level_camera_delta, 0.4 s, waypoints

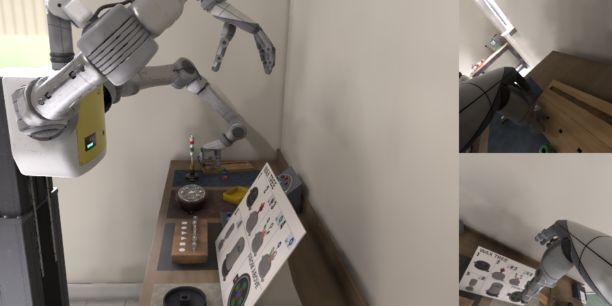R 31 110 1004, 0 100 0, 100 0 -6, 104, tips 9 -10 133, 25 112 135, 7 113 135, -11 113 131. L -80 643 1774, -12 99 3, 98 12 -16, 12, tips 16 -31 123, 18 -71 124, 7 -47 80, -11 -43 71. Base. Camera 1468, 1 31 95, 100 -2 0

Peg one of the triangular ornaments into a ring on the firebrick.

R500500500500500500500t500500500 L500500500500500500490t501494500i500507500m500499499r500500500 B500500500
